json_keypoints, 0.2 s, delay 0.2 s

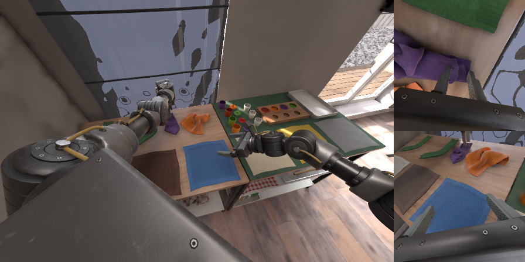R 510 147 859, 0 79 -62, 100 0 0, 110. L 603 608 745, 0 0 -100, 62 78 0, 34. Base. Head 34 49. Camera 115 44 1390, 54 37 -75, 56 -83 0
{"right": {"points": [509.5, 52.9, 932.9, 444.6, 147.6, 859.0, 574.6, 147.3, 859.0]}, "left": {"points": [602.6, 607.4, 864.8, 619.7, 629.1, 744.9, 586.0, 586.4, 744.7]}, "base": [0.0, 0.0, 0.000], "head": [0.599, 0.851]}

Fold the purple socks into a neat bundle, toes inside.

{"right": {"points": [509.6, 52.9, 932.8, 444.7, 147.6, 858.9, 574.7, 147.3, 858.8]}, "left": {"points": [603.0, 607.7, 860.1, 620.3, 629.6, 740.2, 586.6, 586.8, 739.9]}, "head": [0.597, 0.851]}
